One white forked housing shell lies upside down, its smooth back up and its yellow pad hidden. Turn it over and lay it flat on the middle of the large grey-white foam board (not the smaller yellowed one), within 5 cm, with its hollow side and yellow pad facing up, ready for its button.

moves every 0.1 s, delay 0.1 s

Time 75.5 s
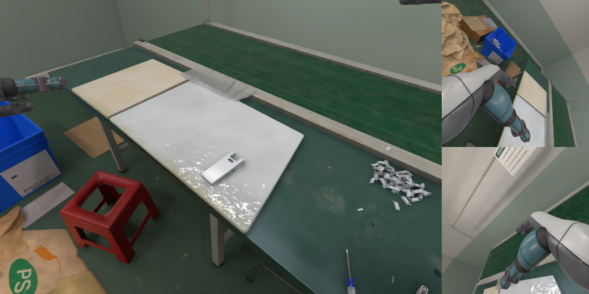C544 R569518362440524576580509560119t521486652i530630654m506630655e659572258 L413556347545533583586459470119t521513652i530370654m506370654e372622243

hold
Ri499500500m500498500
Ri497500500m500476498
Ri494500500m501446482
Ri493500499m502434454
Rm502454449
Rm502481465
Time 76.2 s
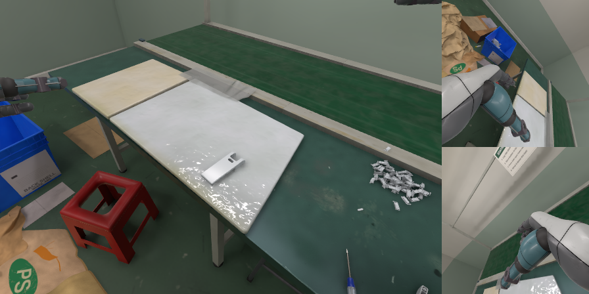C544 R569518362440524576580509560094t521486652i524628654m507573633e659572258 L413556347545533583586459470119t521513652i530370654m506370654e372622243

Rm501495486
Rm500498492
Ri499499500m500500494
R496505500500498498500t500503501i499496501
R489512500500494496500t500507501i500494500
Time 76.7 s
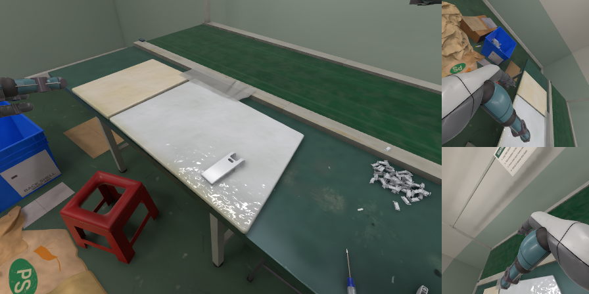C544 R569518362440524576580509560083t521486652i522624654m508554594e659572258 L413556347545533583586459470119t521513652i530370654m506370654e372622243

R480520501499490493500t500510501i500493499
R474526502499487491500t500510500i500492499
R470530503499484490500t500510500i500492499
R470531503499483489500t500510500i500491500
R472531503499483489500t500511500i500495500
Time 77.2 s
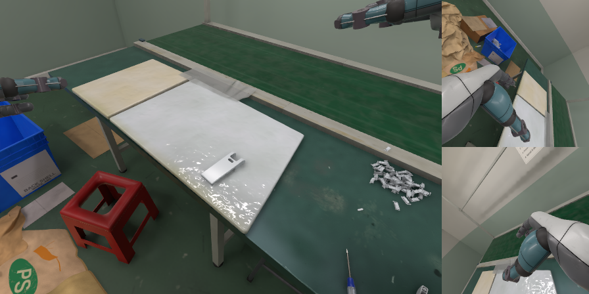C544 R558529362431534564568500573063t522500653i521611654m508555593e659574256 L413557347545533583586459470119t521513652i530370654m506370654e372622243

R473530504500483490500t500511500i500494500
R473530505499482490500t500504500i500494500m500500499
R473529506499482490500t500513500i501482499m500500497
R475529506499483490500t500501500i500499500m500499500
R476528506500483490500t499500500m500500501
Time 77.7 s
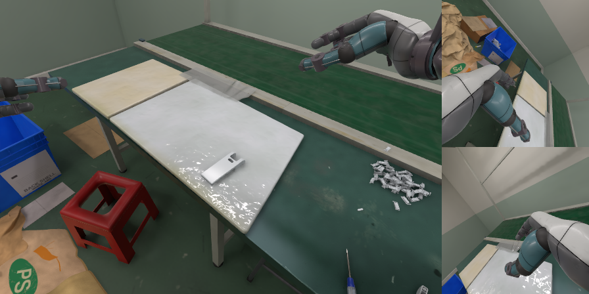C544 R544546363423549541542491590042t522514653i522598654m508555592e658576257 L413556347545533583586459470119t521513652i530370654m506370654e372622243

R477528506500482490500t500496500
R477528506499482490500i500503500
R477527507499483491500
R478527507500483491500
R479528506500482491500
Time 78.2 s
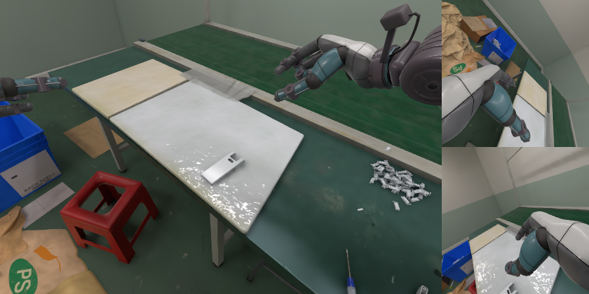C544 R531561365424562516510487599044t522514653i522602654m508555593e654577265 L413556347545533583586459470119t521513652i530370654m506370654e372622243

R480527506500482490500
R480527506500483490500
R481527505500483490500
R482527504500483491500
R483527504500483491500
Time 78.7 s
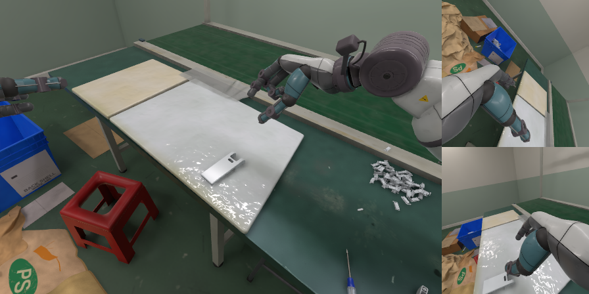C544 R522574367433574496480488597044t522514653i522602654m508555593e646580275 L413556347545533583586459470119t521513652i530370654m506370654e372622243

R483527503500483490500
R484528502500483490500
R485528500501483490500
R487528499501483490500
R489525498501485491500
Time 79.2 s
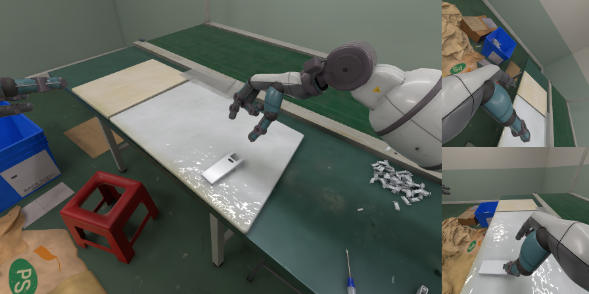C544 R514591367453585476447494585044t522514653i522602654m508555593e636583287 L413557347545533583586459470119t521513652i530370654m506370654e372622243

R491521498501488493500
R495513498501492495500
hold
hold
R500500500
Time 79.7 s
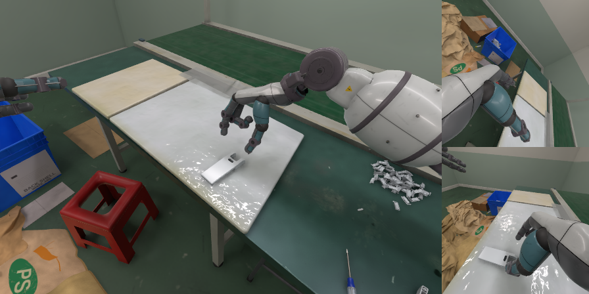C544 R511600366467589470432500573044t522514653i522602654m508555593e630583292 L413556347545533583586459470119t521513652i530370654m506370654e372622243

hold
R500504499
R501510496
R500518494499500500500
R498523492t500501500
R496524492t500504500i500496500
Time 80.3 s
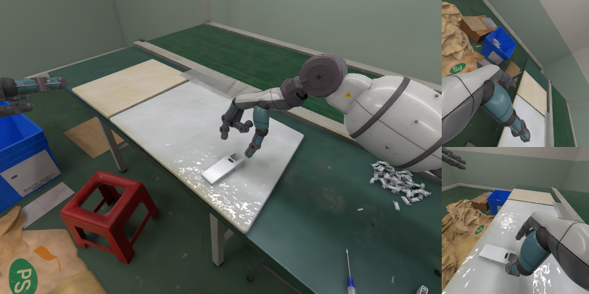C544 R511604364467589470432500573044t522514653i522602654m508555593e630585291 L413556347545533583586459470119t521513652i530370654m506370654e372622243

R496520493t500506500i500495500
R497512496t500515499i501485499m500500497
Rt500501500i500499500m500500501
Rm500500501
hold
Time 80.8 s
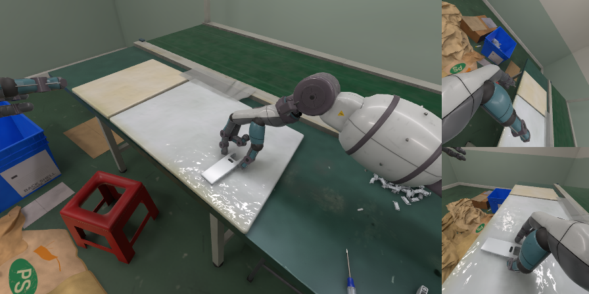C544 R509612362467589469432500573029t522524653i522592654m508555591e630589288 L413556347545533583586459470119t521513652i530370654m506370654e372622243

hold
R500501500
R500504500500499500500
R500506500
R500506500
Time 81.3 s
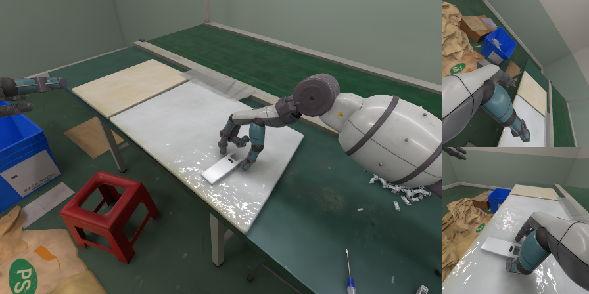C544 R509613362467589469431500573038t522518653i522598654m508555593e630589288 L413556347545533583586459470119t521513652i530370654m506370654e372622243

R500500500t499500500
hold
hold
R500500500
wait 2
Rt500502500i500498500
Rt500505500i500495500
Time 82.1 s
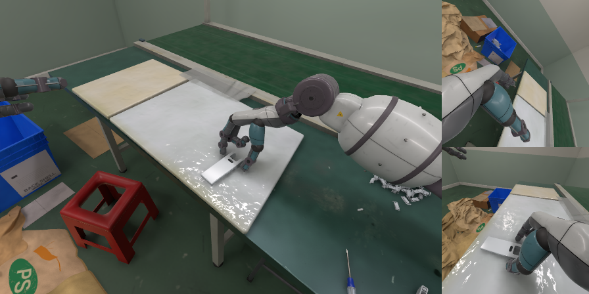C544 R509613362467589469431500573038t521518653i522598654m508555593e630589288 L413556347545533583586459470119t521513652i530370654m506370654e372622243

hold
Rt500505500i500496500
Rt499504500i500496500
Rt499504500i500496500
Rt500504500i501496500
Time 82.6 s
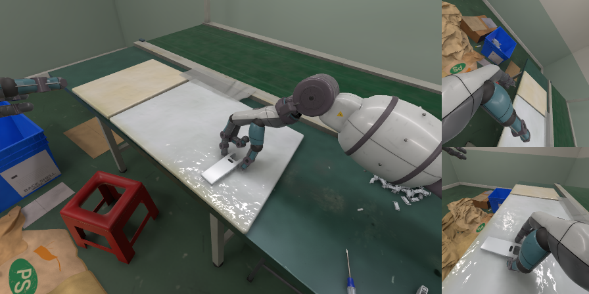C544 R509613362467589469431500573029t522524653i522591655m508555593e630589288 L413556347545533583586459470119t521513652i530370654m506370654e372622243

Rt500505500i501496500
Rt500505500i500496500
Rt500502499i500499500
Rt500505499i500495499m500500498
Rt500508498i501492498m500499496
Rt500509498i501491498
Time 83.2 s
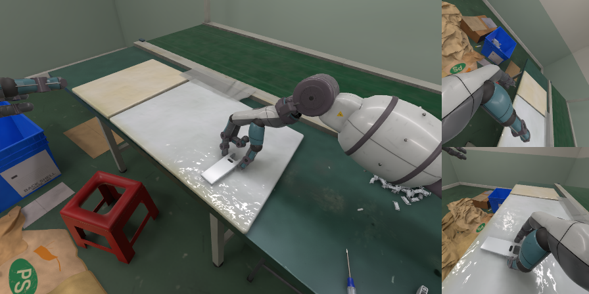C544 R509613362467589469431500573025t522526653i522589655m508555593e630589288 L413556347545533583586459470119t521513652i530370654m506370654e372622243

Rt500510499i501491499m500500496
Rm500500496
Rm500500496
Rm500500496
R500498500501500500500t500504499i500495499m500500496
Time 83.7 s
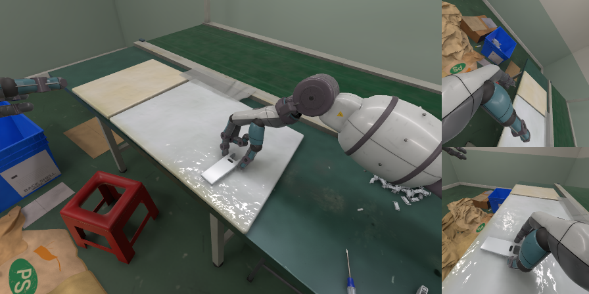C544 R509613362467589469431500573023t521527653i522588655m509554586e630589288 L413556347545533583586459470119t521513652i530370654m506370654e372622243

R499488500503500498500t500503499i500496499m500501497
R498477501505501494500m500501499
R497471502508501490500t500505499
R495473503511501486500t501506499i501495499
R495477505512501485500t501507499i501494499m500500499
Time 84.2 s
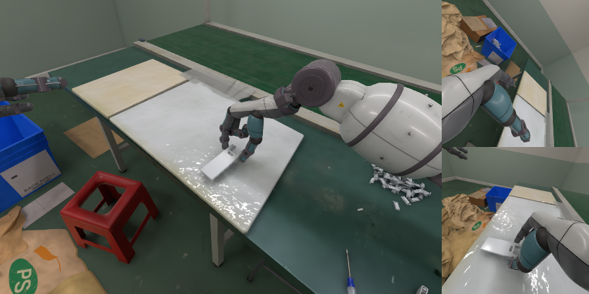C544 R509606362474593475432500573025t521526653i522588655m509555582e630584292 L413556347545533583586459470119t521513652i530370654m506370654e372622243

R494480506513501484500t501508499i501493499m500500498
R494483507513501484500t501509499i501492499
R493484507513501484500i501491499m500501498
R494485509513501484500
R493487510513501484500i501491498
